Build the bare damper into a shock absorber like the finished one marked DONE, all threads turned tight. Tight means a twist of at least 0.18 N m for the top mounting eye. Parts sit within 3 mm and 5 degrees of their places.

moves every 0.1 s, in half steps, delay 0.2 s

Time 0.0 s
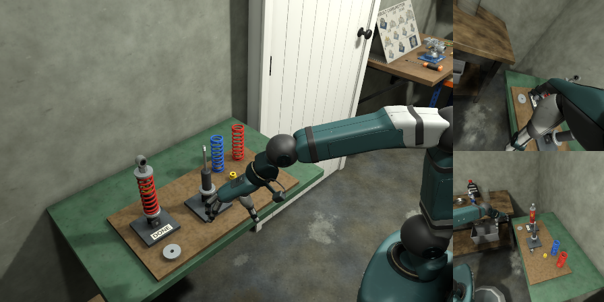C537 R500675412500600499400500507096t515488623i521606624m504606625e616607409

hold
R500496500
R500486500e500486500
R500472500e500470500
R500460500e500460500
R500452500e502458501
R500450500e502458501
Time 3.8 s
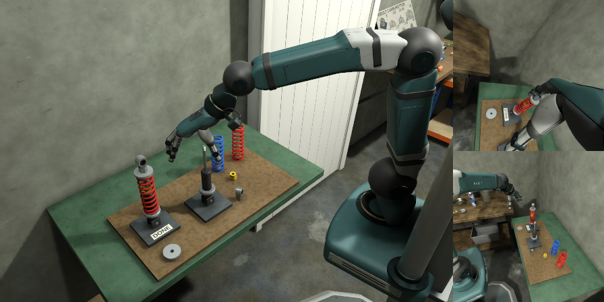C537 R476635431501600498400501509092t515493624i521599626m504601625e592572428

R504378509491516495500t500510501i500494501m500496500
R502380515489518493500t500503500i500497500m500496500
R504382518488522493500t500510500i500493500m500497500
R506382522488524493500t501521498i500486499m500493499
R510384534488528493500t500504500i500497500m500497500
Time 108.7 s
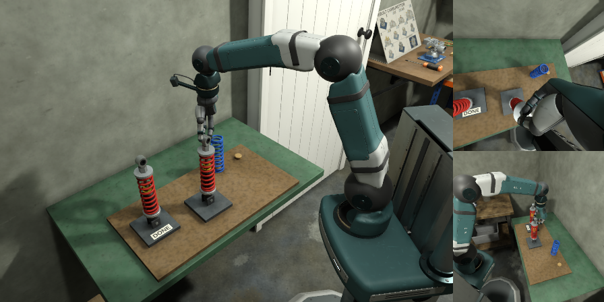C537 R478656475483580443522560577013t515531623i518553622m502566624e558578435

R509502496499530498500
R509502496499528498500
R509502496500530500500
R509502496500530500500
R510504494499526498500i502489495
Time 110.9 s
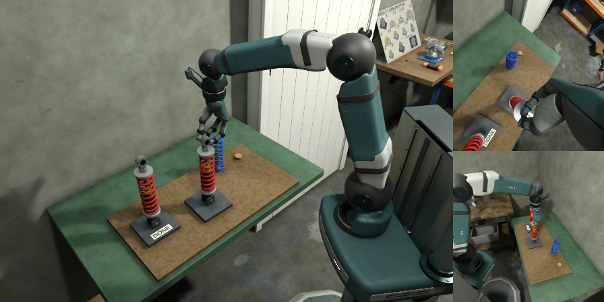C537 R479655475449580468567560543011t512529624i520543619m504567624e562576431

Rt500496499i500506501m500506500
Rt502489500i500522505m500514501
Rt503491501i501529507m500516502
Rt503495501i501536507m500516502
Rt502500500i502536504m500504500
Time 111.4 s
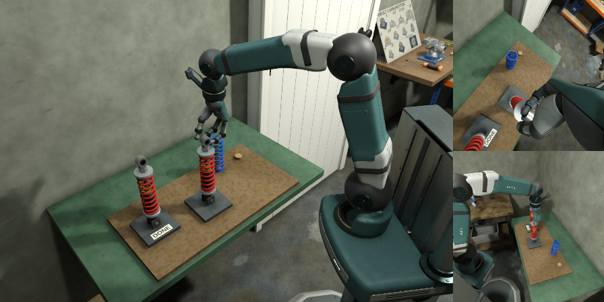C537 R479655475449580468567560543026t512520624i520549618m504574624e563576431

Rt501502500i501514501m500493500
Ri500496500m500490500
Ri500489500
Ri500491500
hold
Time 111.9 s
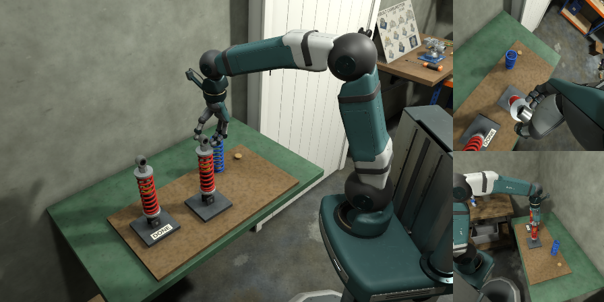C537 R480656475449580468567560543044t515519624i521581625m504576625e563576431

hold
hold
R499500502500496500500t500503500i500496500m500495500
R499500504500492500500
R499500504500492500500t500503500i500495500m500495500
R499500502500492500500t500503500i500496500m500495500
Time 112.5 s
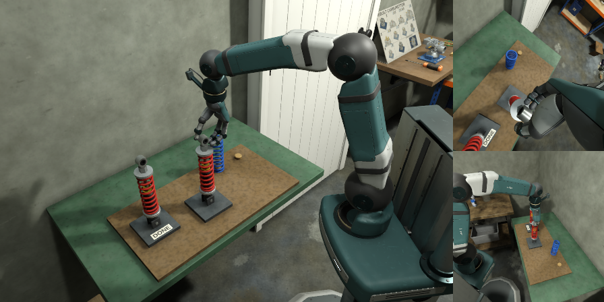C537 R480656475449580467567560543039t515520624i521574625m504574625e563576431

Rt500503500i500496500m500495500
Rt500504500i500496500m500495500
Rt500504500i500496500m500495500
Rt500504500i500496500m500500499
Rt500499500i500498500m500500499
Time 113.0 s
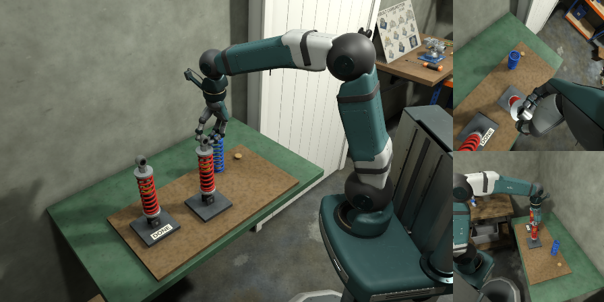C537 R480656475451580465565560547025t515525624i521566625m504565626e562576431

Rt501513497i499492498m500494498
Rt502526491i499484494m501489496
R500500500500502500500t504536485i499477491m501486495
R501500498500506500500i499478491
R501500498500510500500t504535485m500486495
R500500500500510500500
R501500498500510500500
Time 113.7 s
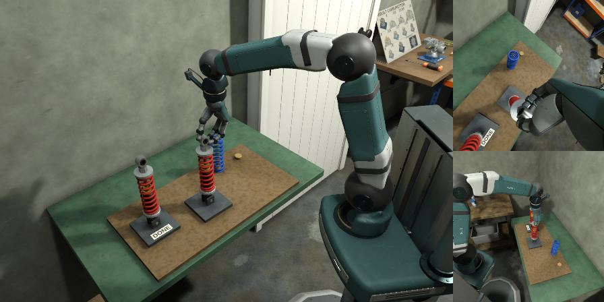C537 R480656475450580466566560545021t515527624i522563625m504564625e562576431

R501500498500510500500
R501500496500512500500
R501500496500512500500
R501500496500510500500
R501500496500508500500
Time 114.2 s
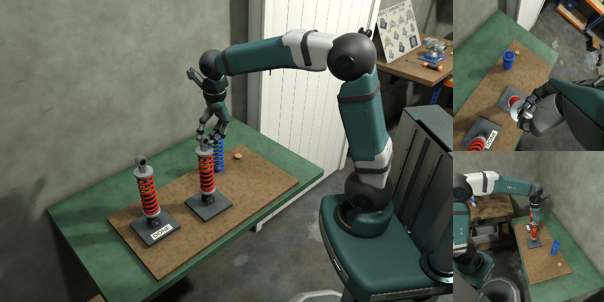C537 R480656476447580471570560538021t513527624i521562625m504565625e563576431

Rt508536484m501485494
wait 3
Rt504519494i499490496m500492497
Rt499500500i499500500m500499500
Rt500498500i500502500m500502500
Rt500496500i500504500m500504500
R499500498500502500500t501492500i500509500m500509500
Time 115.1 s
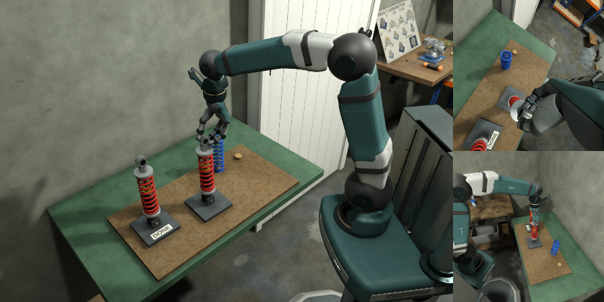C537 R480656475446580473572560535024t512525624i521563625m504566625e563576431

Rt502494500i500510500
Rt502497500i500506500m500504500
Rt501501500
Rt501501500m500499500
hold
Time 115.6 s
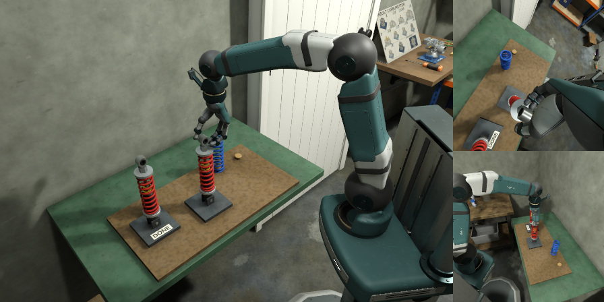C537 R480656475446580474572560534040t514519624i521573625m504575625e563576431

hold
R507476504500502500500t500488500i500512501m500512500
R515450506t500484500i500516501m500516500
R522424510501504502500t500487500
R524412511500506500500
R522416510500506500500
R516432509500504500500
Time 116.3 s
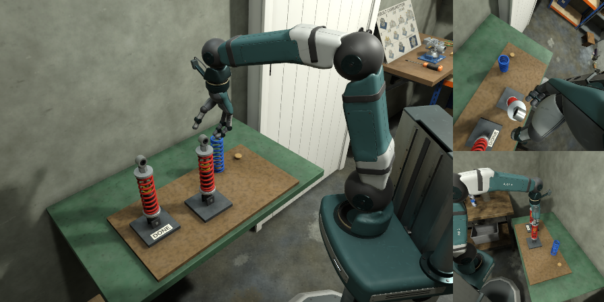C537 R483643477445580476573560533068t515506624i521588626m504589626e568574429

R511460505
R503484503
hold
hold
hold
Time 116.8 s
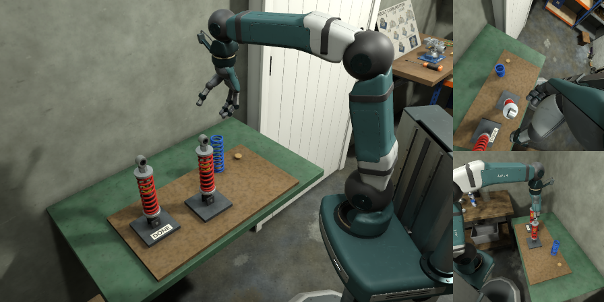C537 R487631478444580477574560531070t515504624i521589626m504589625e570574428

hold
hold
hold
hold
hold
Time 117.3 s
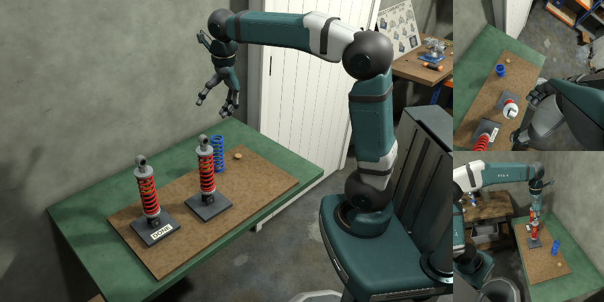C537 R486631478444580477574560531070t515504624i521589626m504589625e569574428

hold
hold
hold
hold
hold
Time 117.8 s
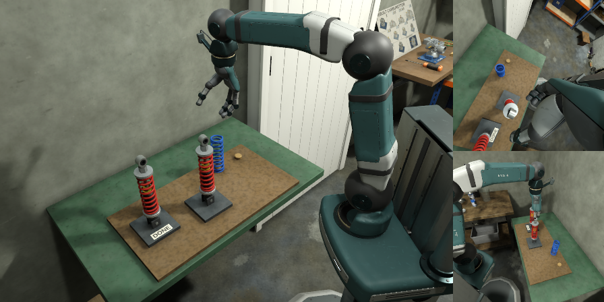C537 R486631478444580477574560531070t515504624i521589626m504589625e569574428

done
